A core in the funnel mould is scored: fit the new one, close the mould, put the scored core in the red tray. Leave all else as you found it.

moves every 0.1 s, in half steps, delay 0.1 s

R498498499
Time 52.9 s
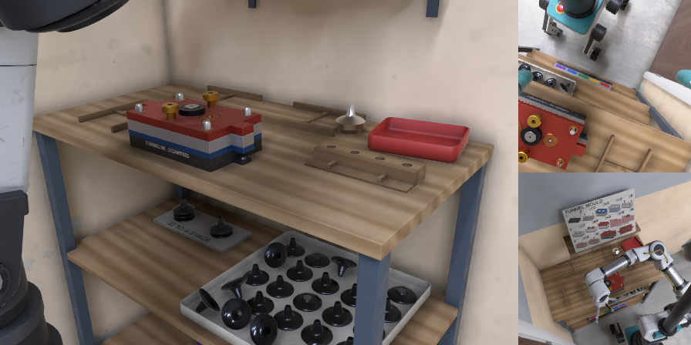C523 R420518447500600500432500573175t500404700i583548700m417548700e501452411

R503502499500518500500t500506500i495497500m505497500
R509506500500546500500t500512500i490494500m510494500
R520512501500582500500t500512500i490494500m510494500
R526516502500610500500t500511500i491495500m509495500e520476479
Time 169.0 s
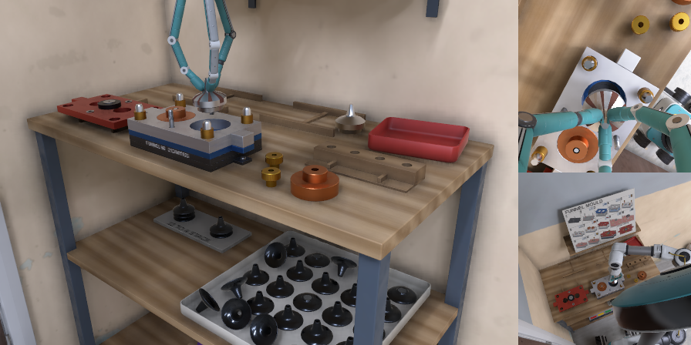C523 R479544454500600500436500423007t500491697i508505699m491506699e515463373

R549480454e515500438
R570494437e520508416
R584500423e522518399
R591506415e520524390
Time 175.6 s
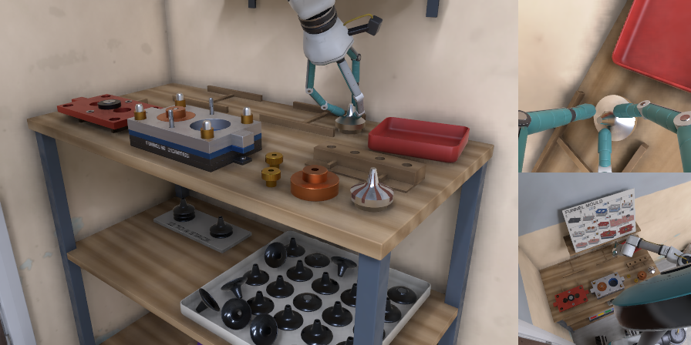C523 R542567481535583543447555436023t500482700i515509699m484509699e521482364

hold
R496498498t500506500i496498500m503498500
Ri496498500m503498500
Rt500501499i499500500m499500500
Rt500513494i484491493m515491493
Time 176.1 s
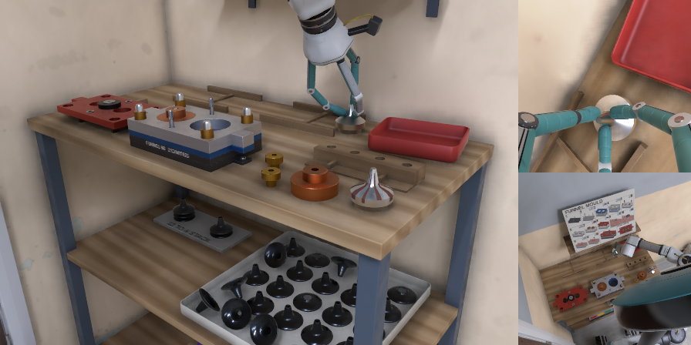C523 R542567481535583543447555436014t500488700i511506700m487507700e521482364

Rt500525489i470483485m530483485
R496498500t500534484i459477476m541476477
Rt500535483i459478475m542476475
Rt500526488i467489483m538475478
Rt500524489i465488482m524480484
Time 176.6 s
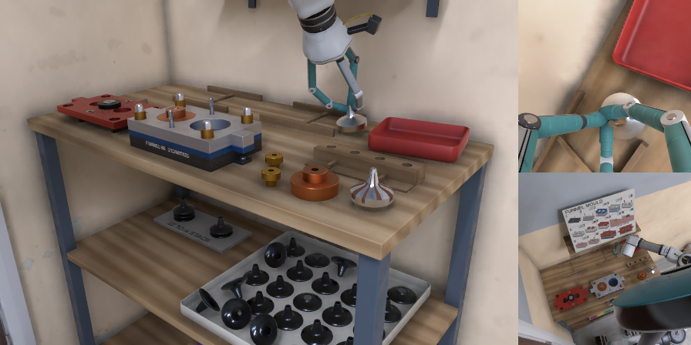C523 R542567481535584542447555435002t500501694i507492695m511504691e521482364

Rt500483509i515514510m477508513
hold
Rt500482508
hold
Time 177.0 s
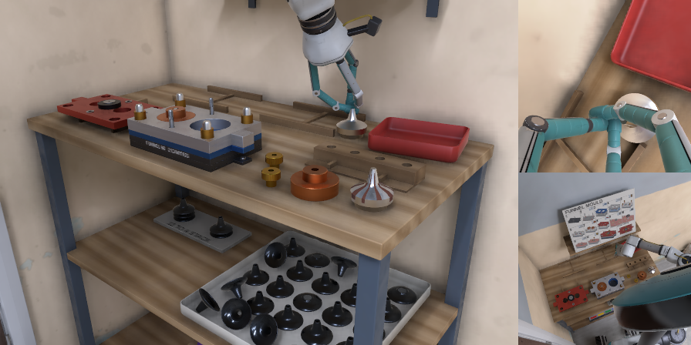C523 R542567481535584542447555436003t500498698i509491697m505507696e521482364

Ri499505501m493496501
R501496498501490498500t500494500i502509500m491498500
R505496498503476499500t500490500i505510500m489501500
R510496498503464499500t500492500i506510500
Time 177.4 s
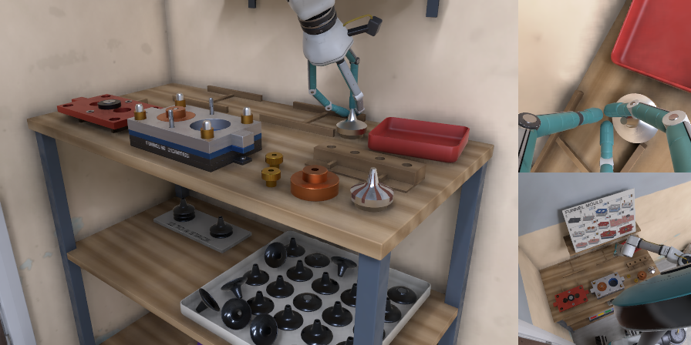C523 R542567481534583544449555434011t500488700i512503699m490506699e522482362

R513494498505460498500i505507500
R512494499506460497500i502502500
R512498499506462497500i500499500
R508504502506472497500i499498500
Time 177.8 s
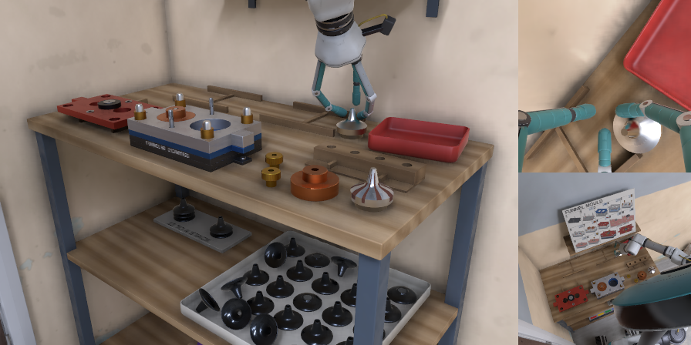C523 R544566481523582552466557426025t500482700i517511699m484509700e523487356

R504512502
R500512496498496499500
R498508487493504501500
R497502480491512504500
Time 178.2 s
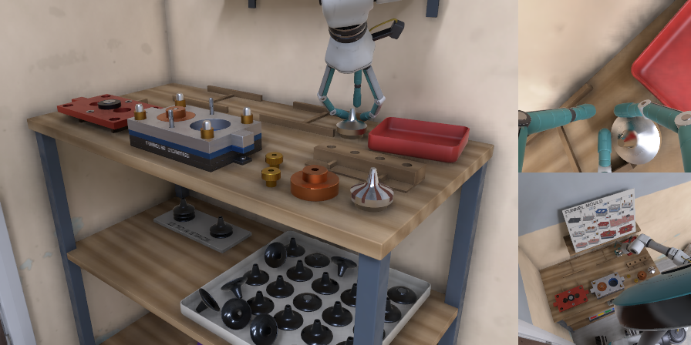C523 R545568481519581555473558423024t500482700i516510699m484509700e523489354

R499498477491520504500
R498498474491528504500
R499498472489534503500m501504500e497474514
R496500473490540506500m502506501e496472520
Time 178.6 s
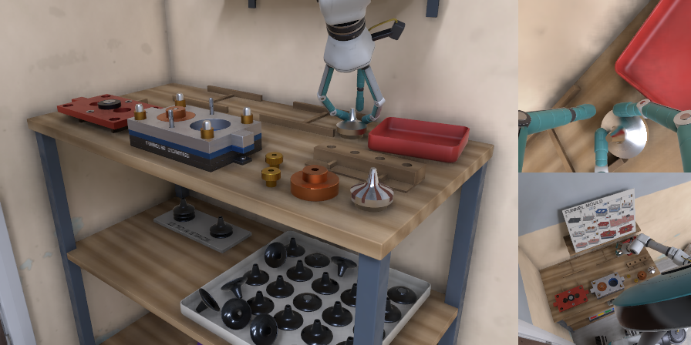C523 R545568477524584549463554425024t500482700i516508699m482505699e523486355

R494500474490542506500i499502501m502507501
R491502475490542506500i499502501m503508501
R488502476490542506500i499503501
R487502477490544506500m503509501
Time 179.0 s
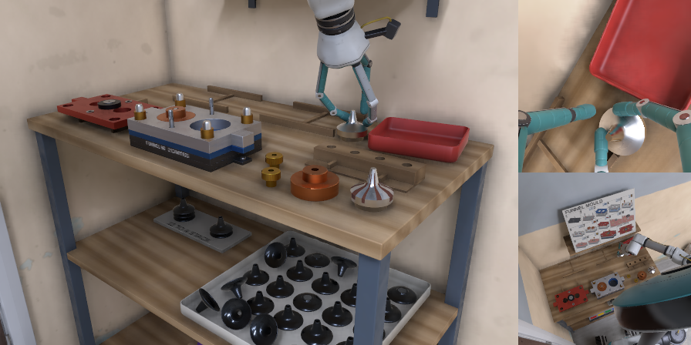C523 R545568472531587538443549434023t500482700i517508700m483506699e522481359

R484504480492544507500i499504500m503509501
R479504480492544507500i498504500m503510501
R475504480492542507500m502510501
R467504480491538509500i498504500
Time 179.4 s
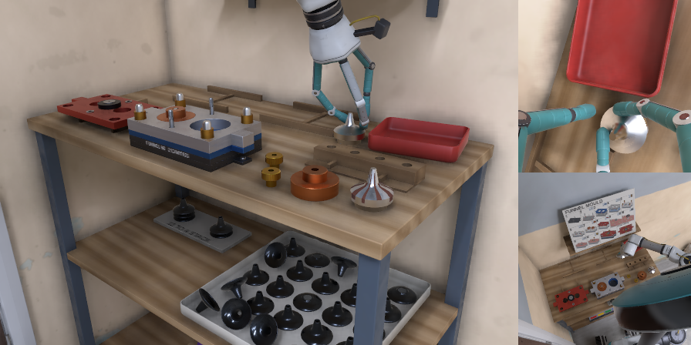C523 R543568468535590526426544449023t500482700i517508700m485507699e521479364

R464506483492532511500i498504500m501510501
R460506486492524511500i498505500m500510501
R459506487493520512500
R456506488493516512500m499510502
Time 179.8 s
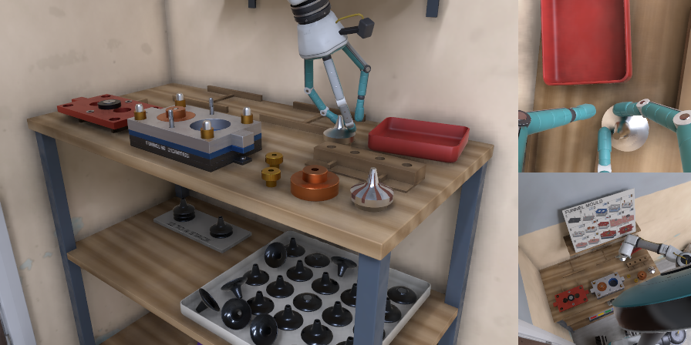C523 R538568465534593516415537462023t500482700i517508699m486508699e520478368

R457506491493512512500i497505500
R459506492493508512500m498510502
R462506495494506511500i497505500
R464504495495504509500m497509502
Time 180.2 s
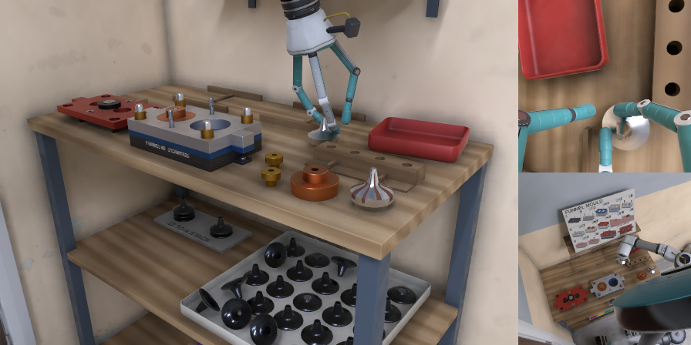C523 R531568463528595511410530467023t500482700i516509699m486510699e520478369

R468502497496502507500
R476488498m496508503e498494504
R485468499e497482496
R489450499499496502500i501501501
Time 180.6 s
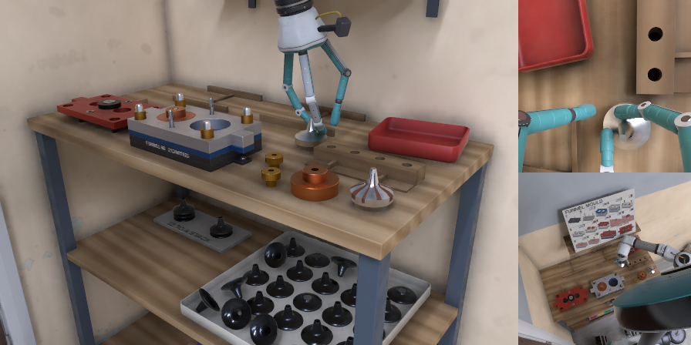C523 R527567462525596508409526468026t500482700i514513699m484514701e519477370

R489438499498494504500i502497500m500497499
R482450495496484512500i502496500m501493498
R475468491495474518500m501493498
R471484487495466522500m501496499
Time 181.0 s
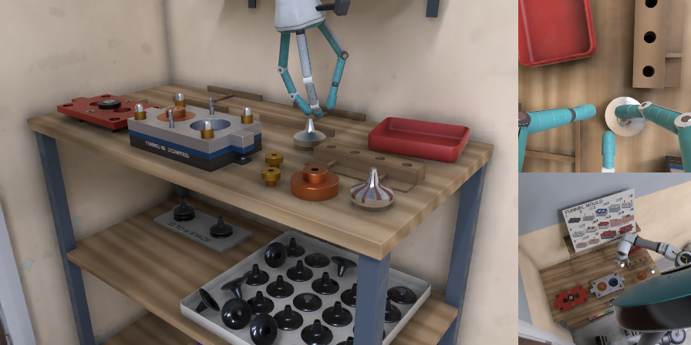C523 R525559462521597508410522463026t500482700i516510700m483512700e519474368

R471490487496466520500m501498500
R477494492496476516500
hold
hold
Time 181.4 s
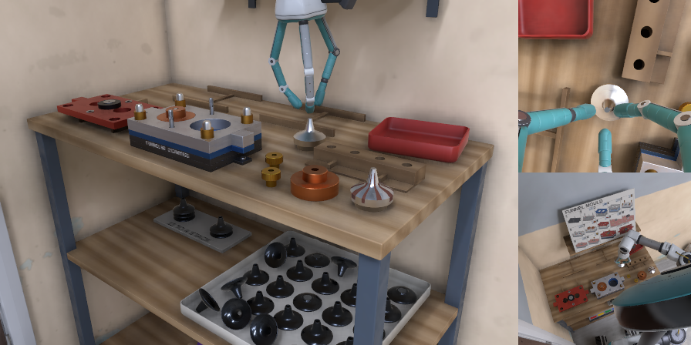C523 R520558460508599509416511447024t500482700i516509700m484510700e520476365

hold
hold
R503504499
R507512499501500498500
R508520498
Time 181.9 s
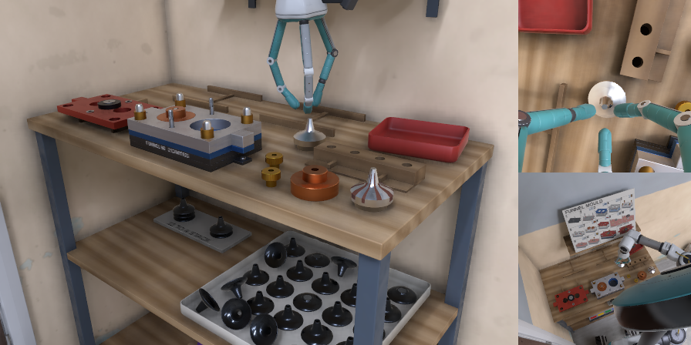C523 R520558460507599508416511446024t500482700i516509700m484509700e520477365

R504526497
R498528499503500499500
R497530501
R497528501
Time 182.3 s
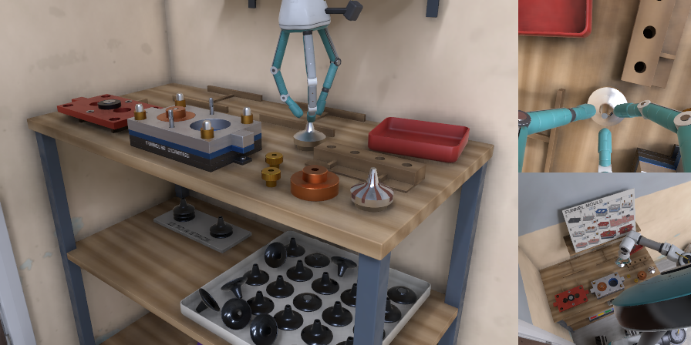C523 R521563460508599509416512446024t500482700i516509700m484509700e521479365

R498524499501500498500
R497514501
hold
hold
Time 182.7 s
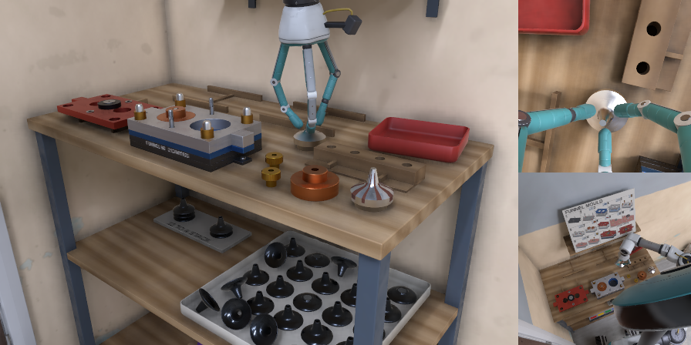C523 R521567460508599510417512446024t500482700i516509700m484509700e521481365

hold
Rt500505500i496497500m505497500
R496498498
Rt500505500i496497500m505497500
Rt500505500i495498500m504497500
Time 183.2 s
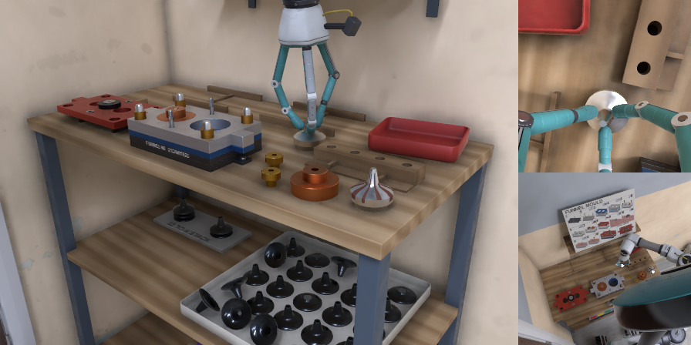C523 R521567460508599510417512446015t500486700i512507700m488507700e521481364

Rt500504498i495497498m505497498
Rt500516494i481489492m519489491
Rt500525489i470482484m531482483
Rt500529487i466480481m535480480
Rt500530486i464479479m536479479
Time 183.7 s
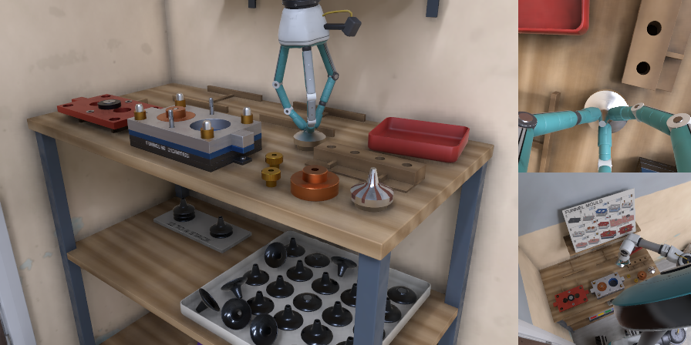C523 R521567460508599510417512446008t500489699i509505699m492505699e521481365

Rt500530486i463478478m536478478
Rt500530486i462477477m537478478
Rm538477477
Rt500531485i461476475m539477476
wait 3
R498490499501496498500t500529487i463477478m537478478
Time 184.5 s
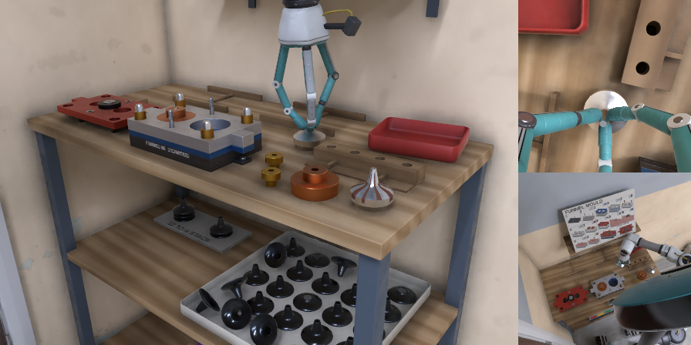C523 R521567459508599510417512446007t500490698i509505698m492505698e521481365

R498480499501492498500t500528487i464478479m535479479
R497460501501490498500t500527488i465479480m534479480
R493436501500490500500
R476410498498488499500t500526489i467479481m533480481e494460494
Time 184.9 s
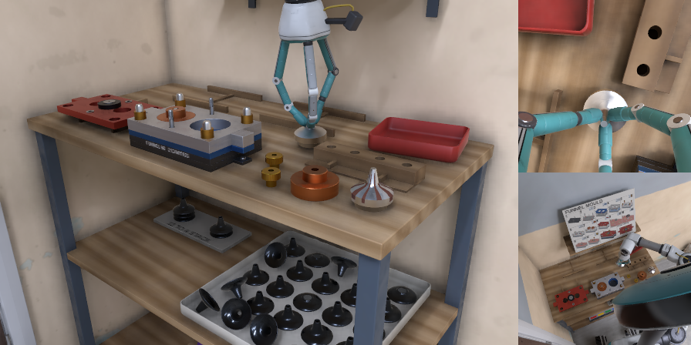C523 R521562459508599510419513442007t500490698i509506698m492505698e521479364

R455394494498488499500t500525489e491450495
R433398494497486501500m532480481e490454502
R420416493496486503500e490462506
R405446490496486503500i468480482m532480482e492474511
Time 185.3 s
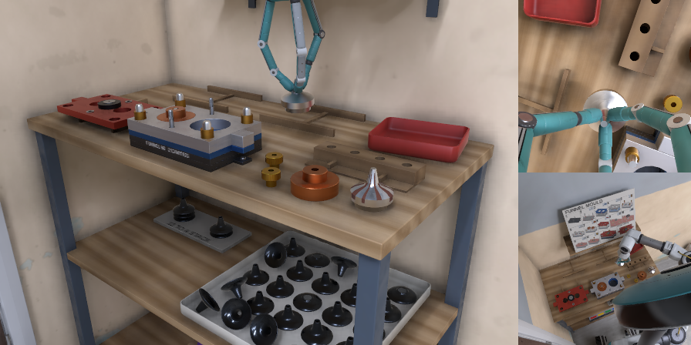C523 R512546459507599510424512436007t500490698i509505698m492505698e519471364

R392468490496488503500e492482514
R380482488495486504500e492484519
R373488487495486504500
R384494488495486504500
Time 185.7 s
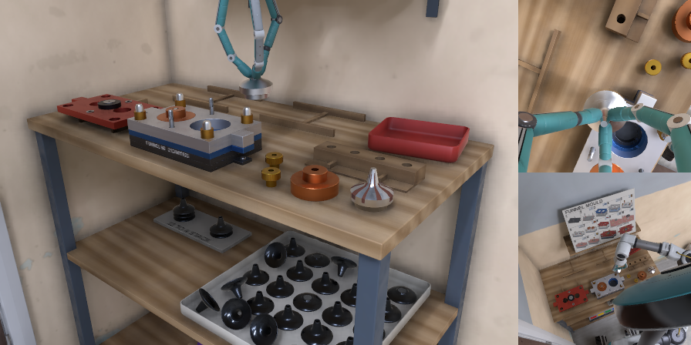C523 R492543457505600508430509430007t500490698i509506698m492505698e518467367

R404502490496488503500
R432520491496490503500t500524490
R458540494499490502500
R480550499499492502500
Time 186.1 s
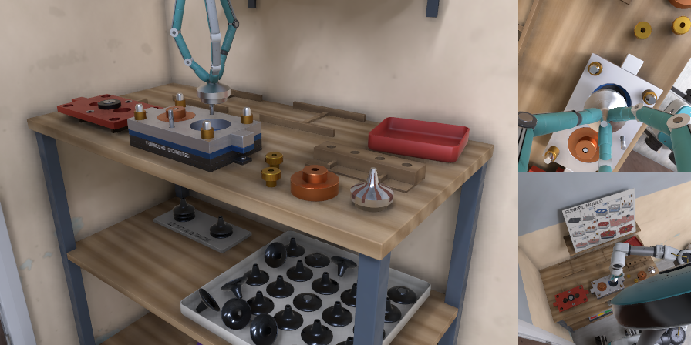C523 R479546455503600506434507425007t500490698i509505698m492505698e517467372

R491544500499494502500
R496526500
R498510499500498500500
hold
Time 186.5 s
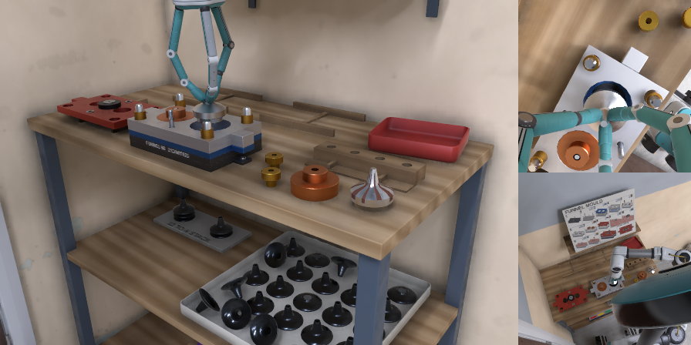C523 R478553455502600506436506423007t500490698i509505698m492505698e517470373

R496496498
hold
R496496500
R497504501
R498514499i468479481
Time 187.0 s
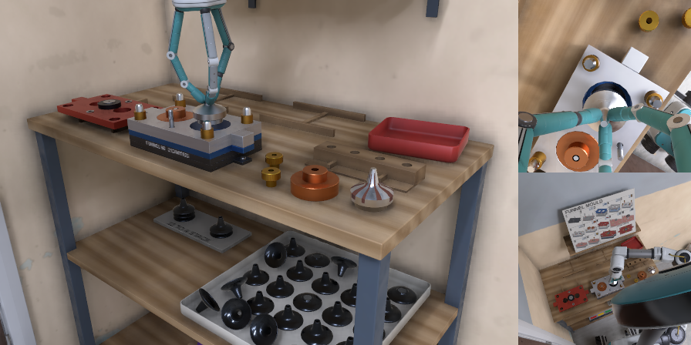C523 R478553455502600506437506423007t500490698i509505698m492505698e517471373

R498522499
R496524498498500499500
R496522498
R496518500
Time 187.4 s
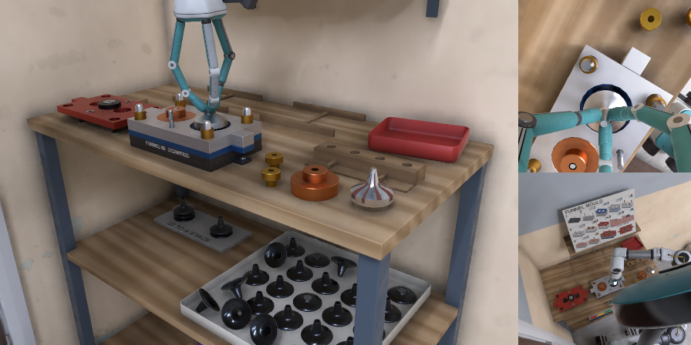C523 R478558455502600505437506423007t500490698i509505698m492505698e518473374

R497516501
R497514501
R497514501
R498514499
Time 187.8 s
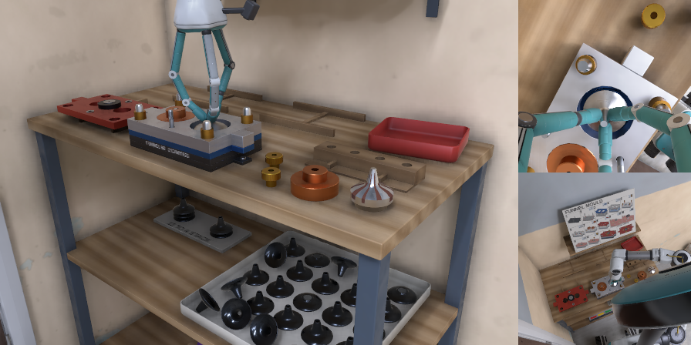C523 R478561455502600505437506423007t500490698i509505698m492505698e518475374

R496514498
R496514498
R497508501
R497502501
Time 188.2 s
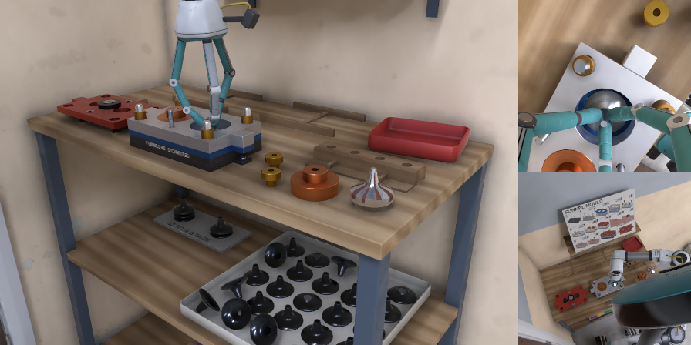C523 R478564455502600505437506423007t500490698i509505698m492505698e518476374

hold
hold
R498502499500496500500t500512496i483489492m516489492
R498502499500494500500t500500501i500500501m500500501
R498500499500492500500t500499500i501500500m499500500e500498496
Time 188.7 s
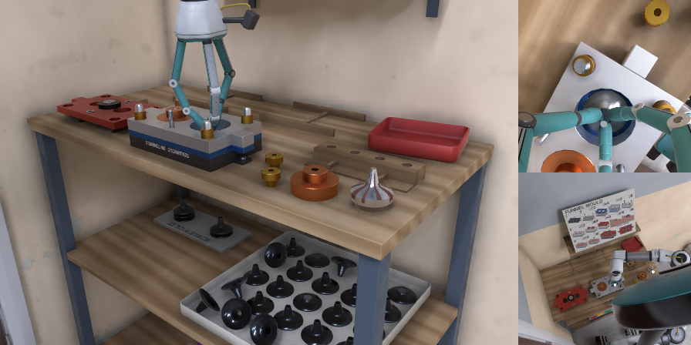C523 R478564455502600505438506422009t500489699i509506699m491506699e518476374

R497500501500492500500t500499500i501501500m499501500
R497500501500492500500t500499499i501501499m499501499
R497498501500492500500t500498500i502501500m499501500
R498490499t500490500i508504500m491505500
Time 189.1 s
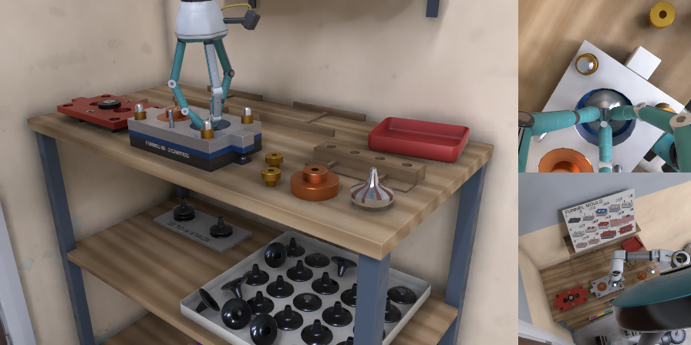C523 R478565455502600505442505419014t500487698i512507699m489507699e518476374

R498478499t500484501i514507501m486507501
R496456498t500485501i514507501m486508501
R496440500500502500500i508505500m491505500
R498432499i503502500
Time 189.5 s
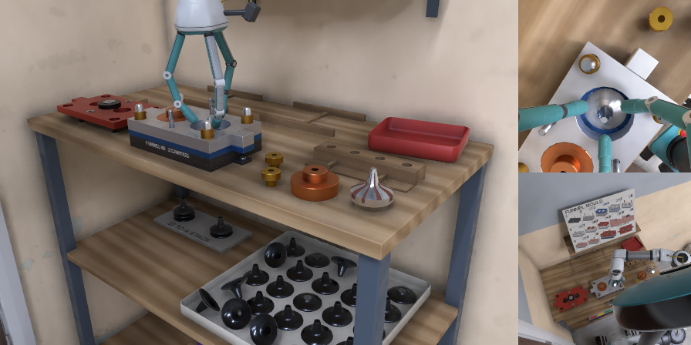C523 R478559455502600506442506418048t500470699i526515700m474515700e518473373

R504436493
R518456480498502499500
R534474466
R553490447497504501500
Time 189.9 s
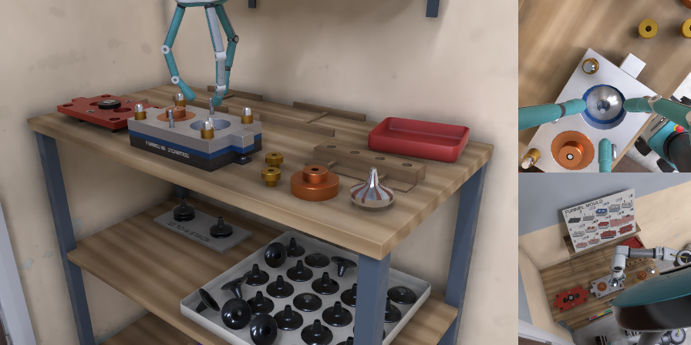C523 R481550452502600505441505419049t500469699i527516699m473516699e518470369

R571500431e518510407
R582506419497504501500
R584512415497504501500
R585520414495504502500
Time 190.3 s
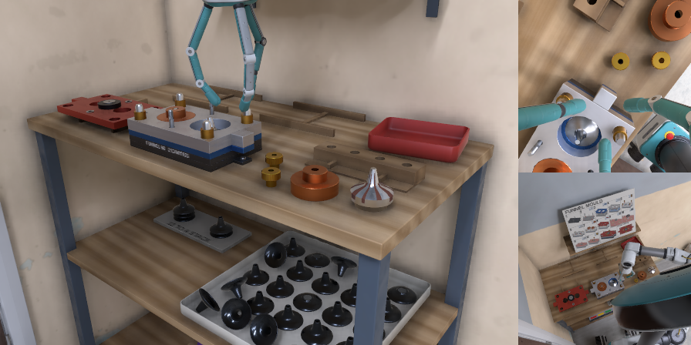C523 R494551439501600504439504421049t500469699i527516699m473516699e521472352

R584528415
R585534416496504500500
R582538419496504500500e495528411
R573534426
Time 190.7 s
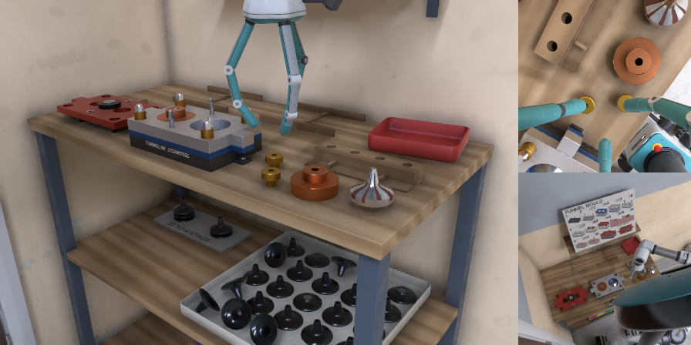C523 R509557424500600502438501422049t500469699i527516700m473516699e521478335

R561530437496502500500
R542524455
R527518471498502499500
R514508487
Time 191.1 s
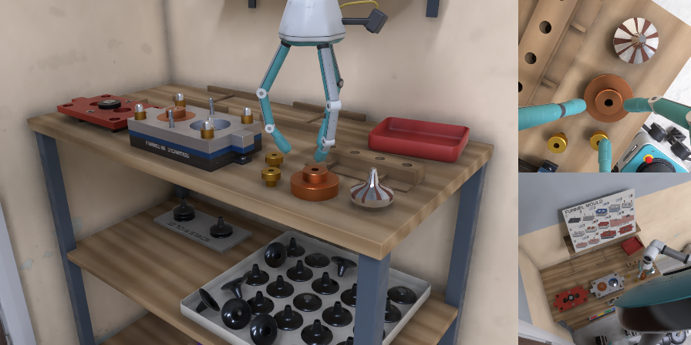C523 R518562415500600500437500422049t500469699i527516700m473516699e520481326

hold
hold
R497498501
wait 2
R497508501
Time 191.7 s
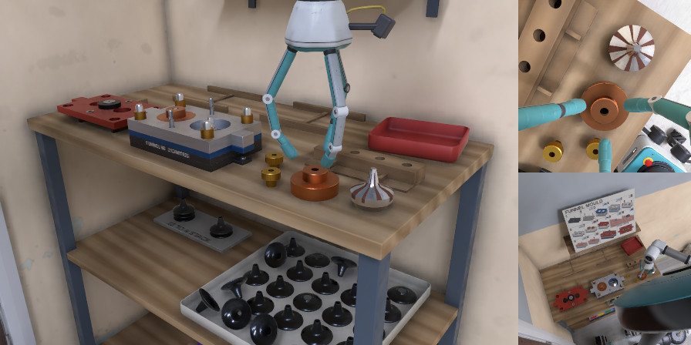C523 R519563414500600500437500423049t500469699i527516700m473516699e520482325

R497518501
R497524501
R497526501
R496524500
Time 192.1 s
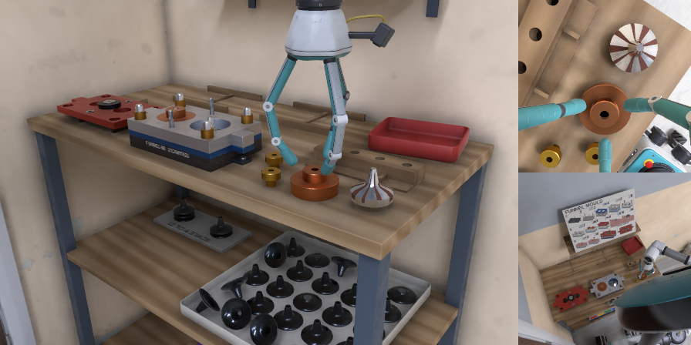C523 R519567414500600500437500423049t500469699i527516700m473516699e520483326

R496522500
R497514501
hold
hold
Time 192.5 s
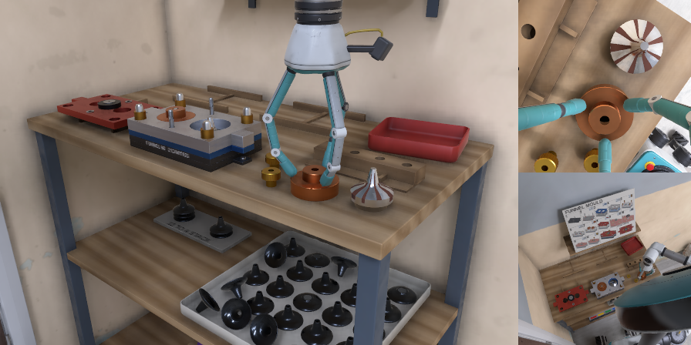C523 R519570414500600500437500423049t500469699i527516700m473516699e520484326

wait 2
Rt500505500i495497500m504497500
Rt500511500i490494500m509494500
Rt500512500i490494500m510494500
Rt500501500i499500500m505497500
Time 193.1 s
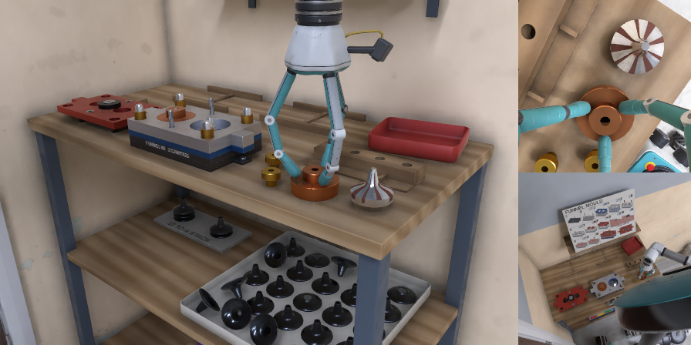C523 R519570414500600500437500423033t500478700i520512700m480512699e520484326

Rt500508497i488493496m510494497
Rt500521492i472484488m526485489
Rt500524491i469482486m529484487
Rt500522492i471483487m528484488
hold
R496496498
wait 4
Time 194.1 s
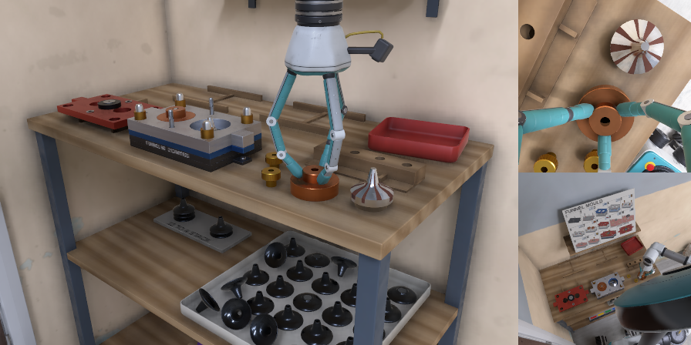C523 R519570414500600500437500423030t500480698i519511699m481511699e520484326

R496494500
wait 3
R497488501t500520493i473483488m527485488
R497478501t500519494i474483489m526486489
R496458503t500518494i475484489m525486489
R489442508t500517495i475485490m524486490
